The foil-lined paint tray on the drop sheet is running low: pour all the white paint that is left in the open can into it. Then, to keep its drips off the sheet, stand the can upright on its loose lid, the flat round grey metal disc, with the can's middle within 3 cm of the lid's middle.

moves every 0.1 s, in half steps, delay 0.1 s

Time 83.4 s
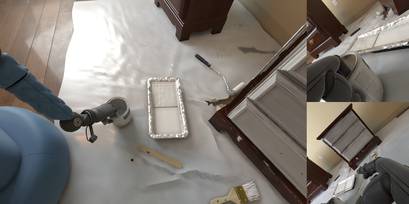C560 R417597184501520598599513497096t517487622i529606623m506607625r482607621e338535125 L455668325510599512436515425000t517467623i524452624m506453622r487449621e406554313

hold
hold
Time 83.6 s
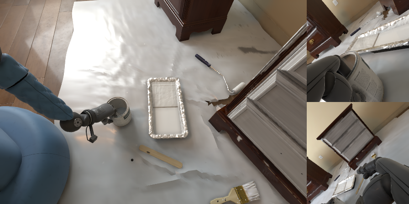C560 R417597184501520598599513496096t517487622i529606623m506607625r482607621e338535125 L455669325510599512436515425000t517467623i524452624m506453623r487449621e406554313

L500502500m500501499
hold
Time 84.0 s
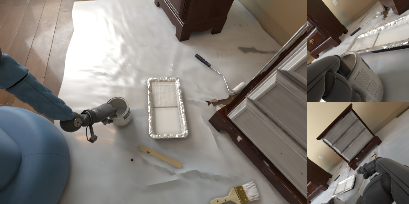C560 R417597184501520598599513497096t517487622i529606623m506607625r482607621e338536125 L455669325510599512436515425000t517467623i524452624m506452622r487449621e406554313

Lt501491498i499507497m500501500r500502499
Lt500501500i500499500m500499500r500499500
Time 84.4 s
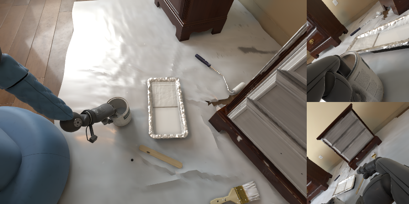C560 R417597184501520598599513497096t517487622i529606623m506607625r482607621e338536125 L455669325510599512436515425000t517468623i524451624m506452623r487448622e406554313

Lt500502500i500498500m500497500r500497500
Lt500504499i501491501m500493500r499494500
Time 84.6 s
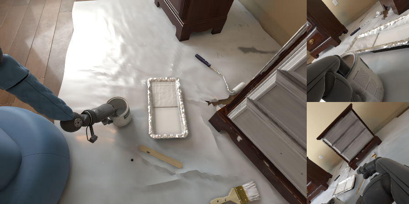C560 R417597184501520598599513497096t517487622i529606623m506607625r482607621e338536125 L455669325510599512436515425003t517469623i524449625m506451622r487448621e406555313

Lt500511500i502483500m500488501r499491499
Lt500514500i502480499m500484501r499486500
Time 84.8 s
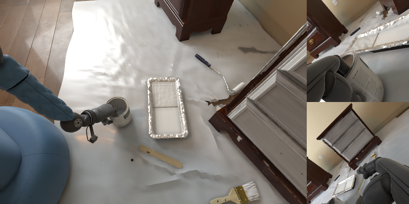C560 R417597184501520598599513497096t517487622i529606623m506607625r482607621e338536125 L455669325510599512436515425007t517471623i524447625m506449622r487445621e407555313

Li501484499m500481502r499484500
Lt500505501
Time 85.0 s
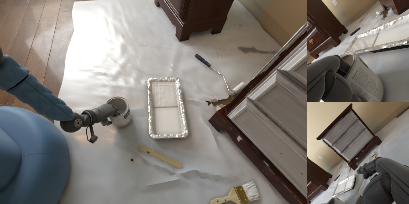C560 R417597184501520598599513497096t517487622i529606623m506607625r482607621e338536125 L455669325510599512436515425025t517478623i525434625m506440623r486438621e407555313

Lt500500501r499493500
Lt500497500
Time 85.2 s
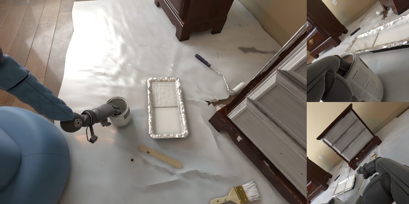C560 R417597184501520598599513497096t517487622i529606623m506607625r482607621e338536125 L455669325510599512436515425040t517484623i526427624m506428624r485428621e407555313

hold
L500496500
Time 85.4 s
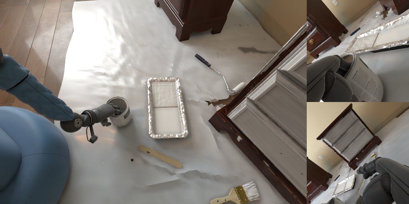C560 R417597184501520598599513497096t517487622i529606623m506607625r482607621e338536125 L455669325510599512436515425040t517482624i526426624m506426624r485426621e407555313

L500484500
L500466500
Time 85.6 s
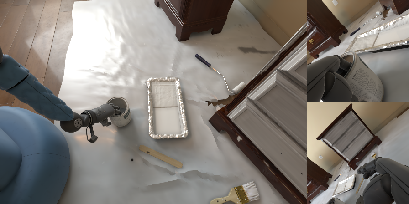C560 R417597184501520598599513497096t517487622i529606623m506607625r482607621e338536125 L455669325510599512436515425039t517481623i526426624m506426625r485426621e406555313

L498444502e465472551
L498426500t500503500i500498500m500497500r500497500
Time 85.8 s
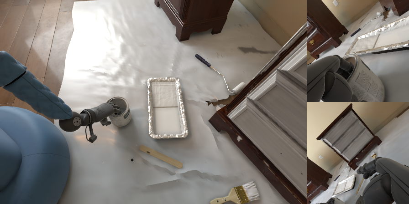C560 R417597184501520598599513497096t517487622i529606623m506607625r482607621e338536125 L455666325510599512436515425038t517481623i526426624m506426625r485426621e403553316

L498414498t500506500i500495500m500494500r499494500
L497406496t500503500i500498500m500497500r500497500
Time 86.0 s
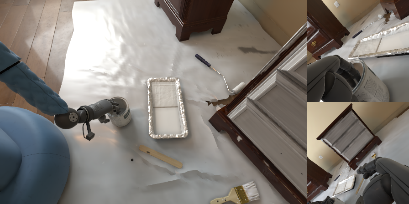C560 R417597184501520598599513497096t517487622i529606623m506607625r482607621e338535125 L455658325509599512436515425039t517481623i526425624m506425625r485425621e399549323

L495406497t500506500i501494500m500494500r499494500
L493412493t500502500i500498500m500498500r500499500
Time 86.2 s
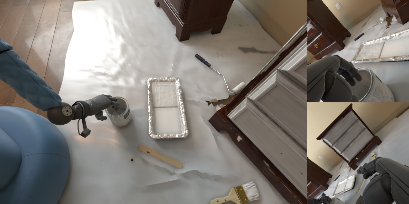C560 R417597184501520598599513497096t517487622i529606623m506607625r482607621e338536125 L454648324509599512436515425046t517485623i526422624m506422625r485421621e394544329

L490424490t500507500i501493500m500493500r499493500
L490438490t500510500i501490500m500490500r499490500
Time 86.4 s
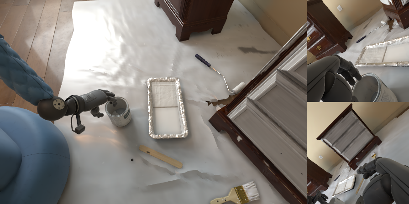C560 R417597184501520598599513497096t517487622i529606623m506607625r482607621e338536125 L454638324509599512436515425051t517487623i527420624m506419625r484419621e390539334

L490452490
L492464491e494486511
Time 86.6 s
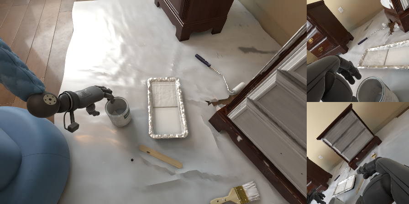C560 R417597184501520598599513497096t517487622i529606624m506607625r482607621e338536125 L453631322509599512436515425059t517491623i527416624m506415625r484415621e387536336

L495480493t500503500
hold
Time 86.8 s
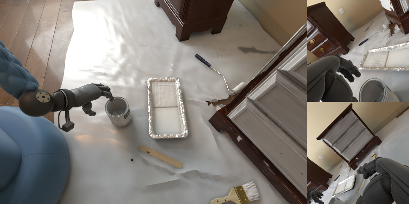C560 R417597184501520598599513497096t517487622i529606623m506607625r482607621e338535125 L452627321510599512436515425069t517496623i527410624m506410625r484410621e386534337

hold
hold
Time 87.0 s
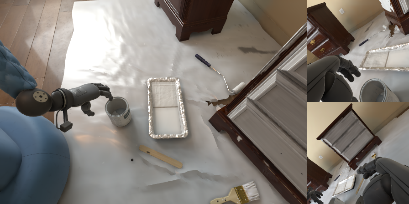C560 R417597184501520598599513497096t517487622i529606623m506607625r482607621e338535125 L451627321510599512436515425071t517497623i528410624m506410625r484410621e386534338

hold
hold
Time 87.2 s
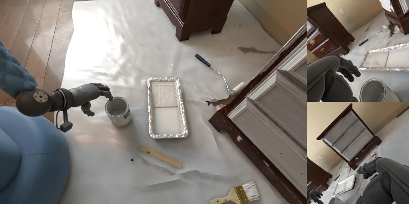C560 R417597184501520598599513497096t517487622i529606624m506607625r482607621e338535125 L451627321510599512436515425071t517498623i528410624m506409625r484409621e386534338

hold
hold
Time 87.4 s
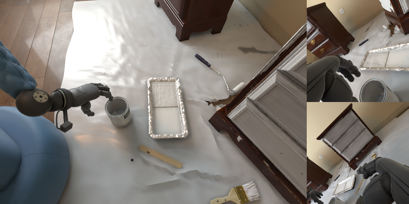C560 R417597184501520598599513497096t517487622i529606623m506607625r482607621e338535125 L451627321510599512436515425071t517498623i528410624m506409625r484409621e386534338

hold
hold
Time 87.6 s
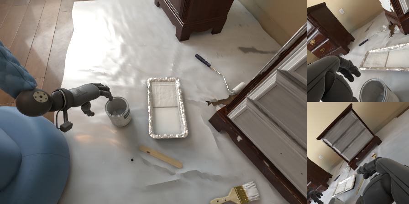C560 R417597184501520598599513497096t517487622i529606624m506607625r482607621e338535125 L451627321510599512436515425071t517498623i528410624m506409625r484409621e386534338

hold
hold
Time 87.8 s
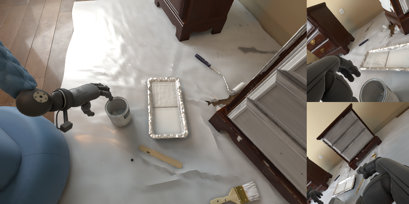C560 R417597184501520598599513497096t517487622i529606623m506607625r482607621e338535125 L451627321510599512436515425071t517498623i528410624m506409625r484409621e386534338

hold
hold
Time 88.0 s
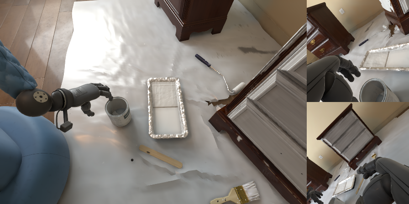C560 R417597184501520598599513497096t517487622i529606623m506607625r482607621e338535125 L451627321510599512436515425071t517498623i528410624m506409625r484409621e386534338

hold
hold
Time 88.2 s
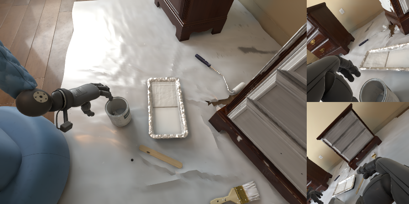C560 R417597184501520598599513497096t517487622i529606623m506607625r482607621e338535125 L451627321510599512436515425071t517498623i528410624m506409625r484409621e386534338

hold
hold
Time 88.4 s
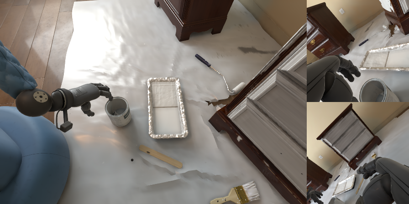C560 R417597184501520598599513497096t517487622i529606623m506607625r482607621e338535125 L451627321510599512436515425071t517498623i528410624m506409625r484409621e386534338

done
